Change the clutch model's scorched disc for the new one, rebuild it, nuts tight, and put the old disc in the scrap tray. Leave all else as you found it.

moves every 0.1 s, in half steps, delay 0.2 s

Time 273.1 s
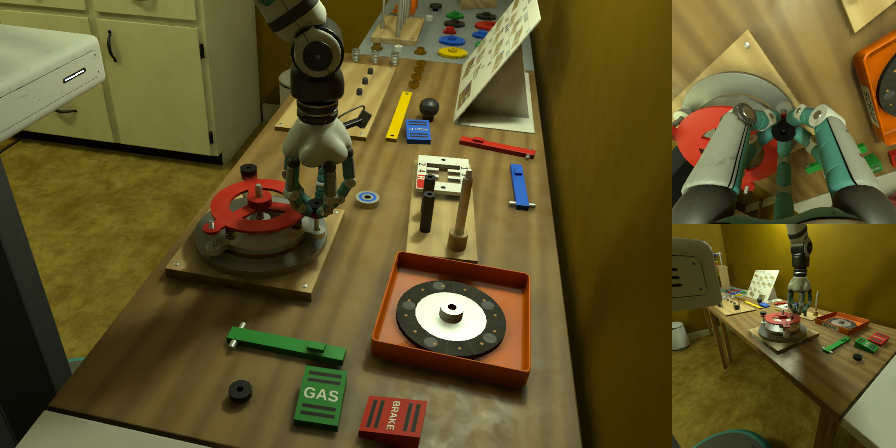C534 R494626450500600500452500412024t500480646i518494646m512516645r488516646l481493646e429485448

R496496498500604500500m495490495r505486493
R496496498500604500500
R496496498500576500500
R496496498500534500500
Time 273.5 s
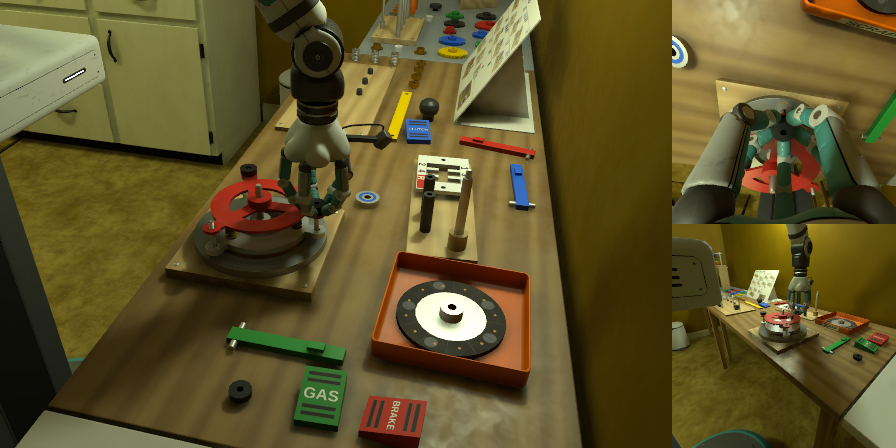C534 R494626450500600500407500464024t500480646i518494646m512516645r488516646l481493646e429485448

hold
hold
Rt500507497i491505495m496493496r504490495l510502495
R498496498500496500500t500502499i497501499m499498499r501497499l503501499
R498496498500494500500t500499500i501500500m500501500r500501500l499500500
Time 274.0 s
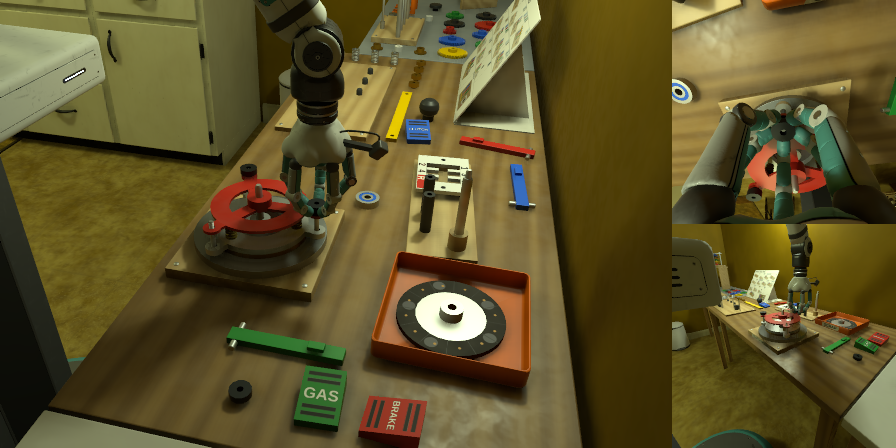C534 R494626450500600500402500478024t500480646i518494646m512516646r488516646l481493646e429485448

R498498500500486500500
R498498500500450500500m501500500r500501500
R498498498500414500500t500499500i501500500m501500500r499501500l499500500
R498498498500400498500t500497500i503499500m503502500r498502500l497499500
